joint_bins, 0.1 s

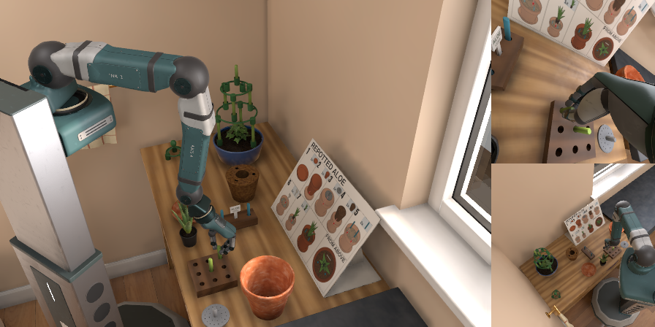R joints 66 86 106 -37 0, 224 -337 74, -8 19 -98, 39 -90 -21, 7, tips 15 34 125, 21 56 126, 4 55 126. Torso joints 926. Base. Camera -568 -1023 1164, 65 47 -60, 57 -82 -3

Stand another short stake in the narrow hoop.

128 128 128 128 128 0 128 128 128 128 128 128 128 129 128 128 128 128 128
